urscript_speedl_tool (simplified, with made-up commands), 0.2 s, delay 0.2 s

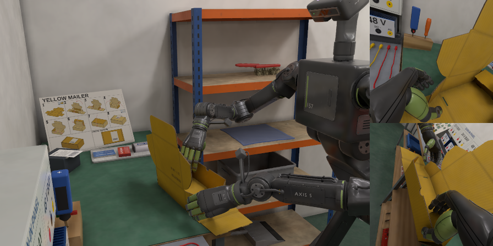R 28 490 1165, -14 99 -1, -29 -5 -96, 44, tips 15 17 124, 21 76 125, 3 76 125, -13 78 122, -28 79 109. L 39 498 902, -26 61 75, 94 -1 33, 54, tips 15 -13 124, 21 -82 125, 4 -82 125, -12 -82 122, -28 -84 109. Base. Camera 556, -1 27 96, 100 3 0

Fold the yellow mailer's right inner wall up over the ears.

right: speedl(in_tool([0.000, 0.000, 0.000, 0.00, 0.00, 0.00]), a=5)
right: rq_move(141)
right: set_thumb([0.000, 0.000, 0.000])
right: set_index([0.000, 0.000, 0.000])
right: set_middle([0.000, 0.000, 0.000])
right: set_ring([0.000, 0.000, 0.000])
right: set_little([0.000, 0.000, 0.000])
left: speedl(in_tool([-0.004, 0.026, -0.008, 0.02, -0.08, -0.05]), a=5)
left: rq_move(68)
left: set_thumb([0.000, 0.011, 0.001])
left: set_index([0.000, -0.014, 0.000])
left: set_middle([0.000, -0.022, 0.000])
left: set_ring([0.000, -0.014, 0.000])
left: set_little([0.004, -0.001, 0.000])
set_base([0.000, 0.000, 0.00])
